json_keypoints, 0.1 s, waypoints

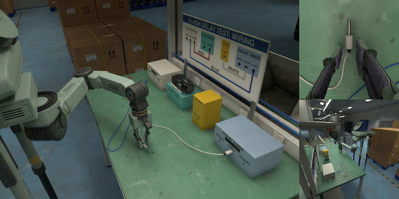R 574 -27 32, 0 -4 -100, -100 -10 0, 27. Base. Camera 347 -756 720, 30 79 -53, 92 -39 -7
{"arm": {"points": [573.6, -22.2, 152.0, 596.9, -24.2, 32.0, 550.4, -28.9, 32.2]}, "base": [0.0, 0.0, 0.000]}

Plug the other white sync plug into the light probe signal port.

{"arm": {"points": [573.5, -22.1, 140.0, 596.9, -24.4, 20.1, 550.4, -28.7, 20.2]}, "base": [0.5, -0.3, 0.000]}
